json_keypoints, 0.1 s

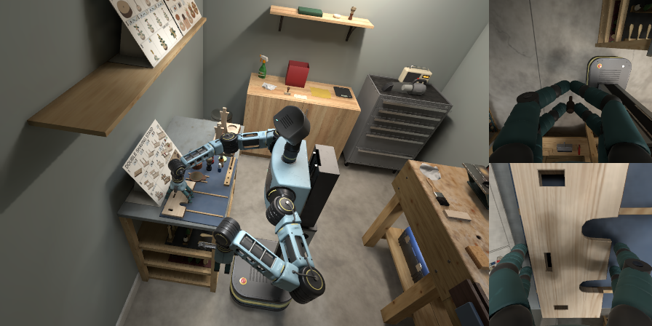R 568 -15 30, 0 0 -100, -100 2 0, 112, tips 19 -66 131, 19 66 131, -19 66 131, -19 -66 131. L 261 418 219, 0 1 -100, 0 -100 -1, 0, tips 19 6 130, 19 -7 130, -19 -13 131, -19 12 131. Base. Camera 229 875 1155, 1 -74 -67, -99 -11 11
{"right": {"points": [567.6, -15.2, 149.9, 633.5, -16.6, 30.0, 501.8, -14.1, 29.8], "thumb": [18.6, -66.1, 131.0], "index": [18.6, 66.1, 131.3], "middle": [-18.6, 66.2, 131.1], "ring": [-18.6, -66.1, 131.3]}, "left": {"points": [260.6, 417.3, 339.0, 260.8, 408.0, 219.0, 260.7, 428.0, 219.1], "thumb": [18.6, 5.8, 130.1], "index": [18.6, -7.4, 130.4], "middle": [-18.6, -12.7, 131.4], "ring": [-18.6, 12.4, 131.0]}, "base": [0.0, 0.0, 0.000]}

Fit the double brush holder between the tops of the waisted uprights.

{"right": {"points": [567.9, -15.3, 150.3, 631.2, -16.7, 30.4, 505.1, -14.3, 30.2], "thumb": [18.6, -61.1, 131.0], "index": [18.6, 61.1, 131.3], "middle": [-18.6, 61.2, 131.1], "ring": [-18.6, -61.1, 131.3]}, "left": {"points": [260.6, 417.2, 339.0, 260.7, 408.0, 219.0, 260.6, 428.0, 219.1], "thumb": [18.6, 4.0, 129.4], "index": [18.6, -3.8, 128.7], "middle": [-18.6, -7.1, 129.6], "ring": [-18.6, 6.7, 129.6]}, "base": [0.0, 0.1, 0.000]}
